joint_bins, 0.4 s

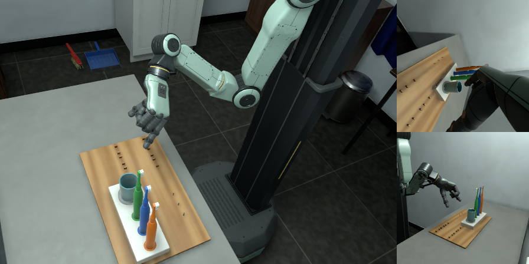R joints 19 3 125 47 -100 -99, 538 5 1045, 60 -2 -80, 4 100 1, 82, tips 20 -13 147, 20 123 149, 8 53 89, -13 49 79. Torso joints 749. Camera 815 651 1836, -41 -53 -74, -87 47 15

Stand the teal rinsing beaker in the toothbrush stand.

129 128 128 128 128 128 178 128 128 128 128 128 128 128 128 128 128 128 128 128
